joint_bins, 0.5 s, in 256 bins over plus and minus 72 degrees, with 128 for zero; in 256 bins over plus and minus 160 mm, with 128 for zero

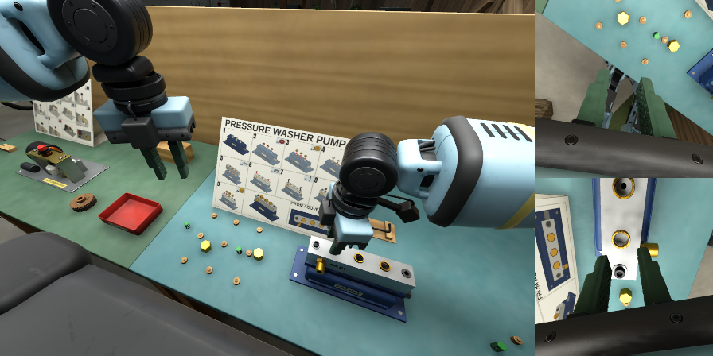R joints 121 19 -102 108 98 -79 161, 409 -30 161, 0 0 -100, -96 -28 0, 27. L joints 148 62 -103 125 117 -98 87, 351 277 314, 0 0 -100, 42 -91 0, 28. Torso joints 462. Base. Camera 156 29 545, 69 25 -68, 34 -94 0

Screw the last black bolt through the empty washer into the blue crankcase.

131 173 126 157 123 123 44 64 128 128 128 128 128 128 128 66 127 128 128 128
